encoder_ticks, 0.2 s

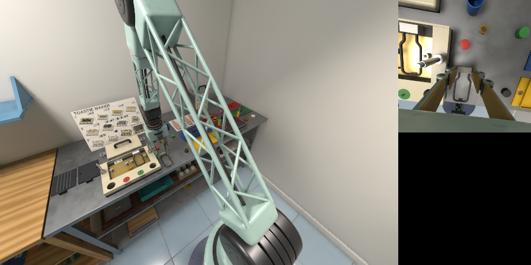R joints -1 41 117 0 22 2, 706 16 33, 0 0 -100, 0 -100 0, 50. Torso joints 154. Base. Camera 50 161 743, 63 -44 -64, -57 -82 0
2032,2516,3381,2045,2295,2067,50,154,0,0,2048

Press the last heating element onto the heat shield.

2032,2517,3381,2045,2295,2067,33,154,0,0,2048
